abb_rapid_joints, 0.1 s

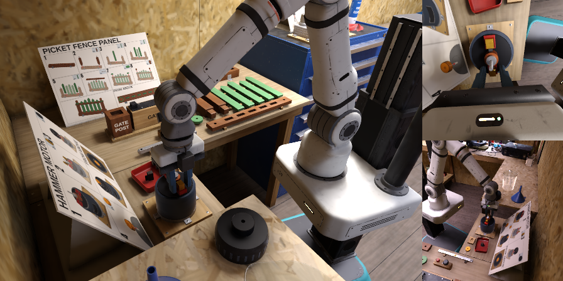R joints -5 18 112 0 49 81, 524 40 123, 0 0 -100, -97 -24 0, 30. Torso joints 381. Camera 636 533 614, -29 -76 -58, -94 34 2
MoveAbsJ [-4.9,18.3,112.5,0.2,49.3,80.8], vmax, fine, tool0;
g_MoveTo 29.8;
Set_torso [380.7];

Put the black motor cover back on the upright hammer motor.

MoveAbsJ [-5.0,17.5,112.2,0.2,50.2,80.9], vmax, fine, tool0;
